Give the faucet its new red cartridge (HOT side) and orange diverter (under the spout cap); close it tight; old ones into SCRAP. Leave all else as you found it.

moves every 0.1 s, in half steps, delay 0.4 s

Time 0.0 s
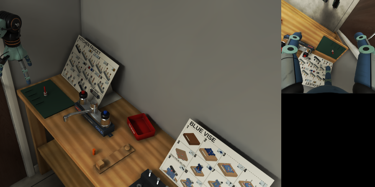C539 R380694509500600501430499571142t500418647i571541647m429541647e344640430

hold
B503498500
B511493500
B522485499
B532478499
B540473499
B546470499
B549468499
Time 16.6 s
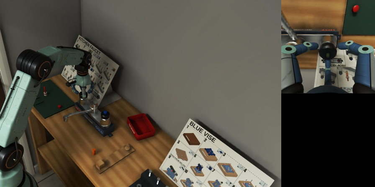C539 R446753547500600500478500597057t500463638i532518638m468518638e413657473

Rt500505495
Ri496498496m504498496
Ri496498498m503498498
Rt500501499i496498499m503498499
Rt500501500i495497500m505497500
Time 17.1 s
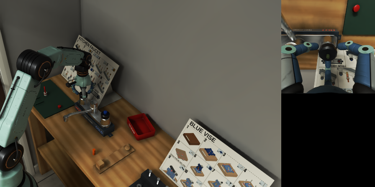C539 R446753547500600501478499597052t500466636i529517636m471517636e413657473

Rt500497504i496497500
Rt500500502i498498499m502499499
Rt500504499i494497496m506497496
Rt500508496i491495494m509495494
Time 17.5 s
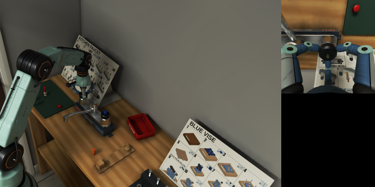C539 R446753547500600501478499597044t500468633i525515633m474515633e413657473

hold
Rt500505498
R500492498
R500480498
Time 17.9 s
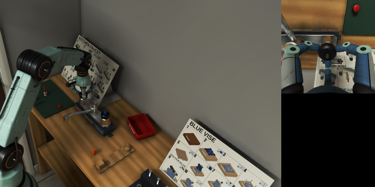C539 R446753547500600501478499597042t500469634i524513632m476514632e413657473

R500462500
R500444500
R496440494
R485452489
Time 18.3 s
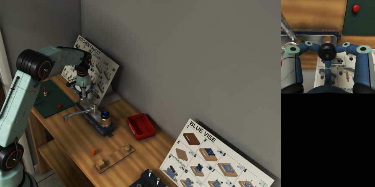C539 R446752547500600500478500597041t500469634i523513632m476514632e413657473

R471470478
R456486466
R441502455
R433522446
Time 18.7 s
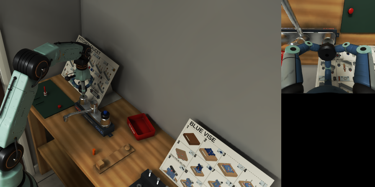C539 R445741546500600501478499597041t500469634i523513632m476513631e411654470

R431542446
R437558450
R448570459
R458578468
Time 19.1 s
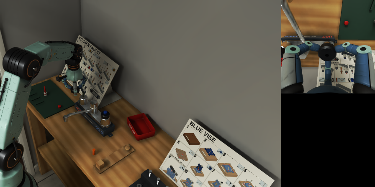C539 R434740538500600501478499597041t500469634i523513632m476513631e406649462

R471582476
R479578485
R487568491
R494560494
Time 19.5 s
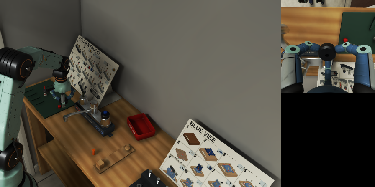C539 R421753527500600501478499597041t500469634i523513632m476513631e402645455

R498550498
R500542500i492496497m508497497
R502532500
R500520500
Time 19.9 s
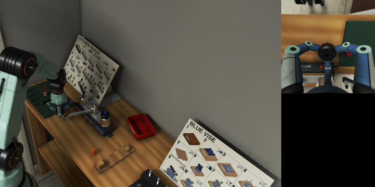C539 R417770524500600500478500597041t500469634i523513632m476513631e403648461

R500510500
hold
hold
hold
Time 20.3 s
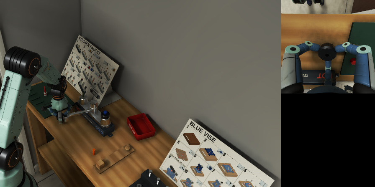C539 R417778524500600500478500598041t500469634i523513632m476514632e405651467

Rt500503499i496498498m504498499
Rt500501500i499500500m501500500
Rt500498500i502501500m498501500
Rt500495501i503502500m497502501
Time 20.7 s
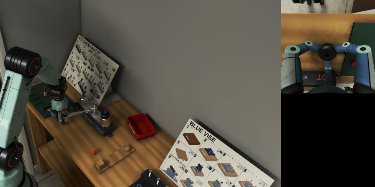C539 R417779524500600500478500598041t500469634i523513632m476514632e405651468

Rt500493504i507504505m493504505
Rt500495503i507504506m494504506
Rt500499502m496502504
hold
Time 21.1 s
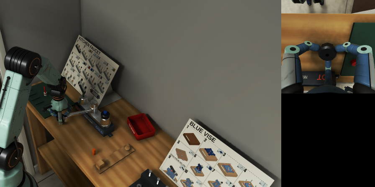C539 R417779524500600500478500598044t500468634i525514632m475515632e405651468

Rt500502500
hold
R500496500t500499500
R500488500t500499500
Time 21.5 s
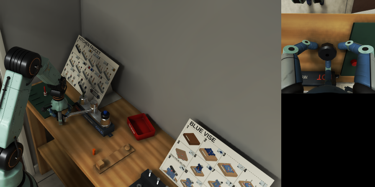C539 R417779524500600500478500598057t500463638i532518638m469518638e405651468

R500474500
R500458500
R502440502
R504420506
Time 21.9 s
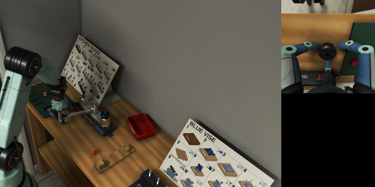C539 R417779524500600500478500598057t500464638i532518638m469518638e405651467

R513408511
R525402519
R538408528
R550418539
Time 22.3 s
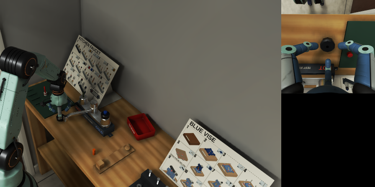C539 R417768525500600501478499598057t500463638i532518638m469518638e403648462

R561432549
R571450556
R573468558
R567492552
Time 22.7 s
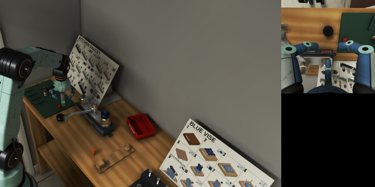C539 R424747529500600501478499597057t500463638i532518638m469518638e402645455

R552510541
R536524528
R521538517
R508554508
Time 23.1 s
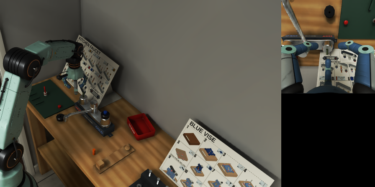C539 R439737541499600500478500597057t500463638i532518638m469518638e406649462

R502562502
R500560498
R500554498
R500546500
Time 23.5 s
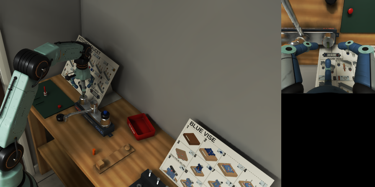C539 R446744547500600500478500597057t500463638i532518638m469518638e411655470

R498534500
R498522500
R500512500
hold
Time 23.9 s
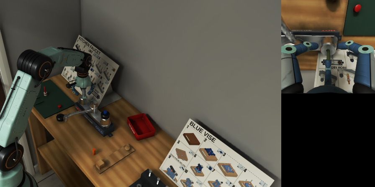C539 R446756546500600500478500597057t500463638i532518638m469518638e413657474

hold
hold
Rt500504496i496498494m504498495
Rt500505495
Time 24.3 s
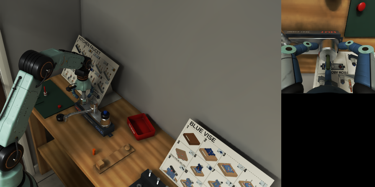C539 R446761547500600501478499597057t500463638i532518638m469518638e414659475

Ri496498496m504498496
Ri496497499m504498498
Ri496497500
Rt500502500i495497500m505497500
Rt500499503i498499499m502499499
Rt500502501i495497497m505497497
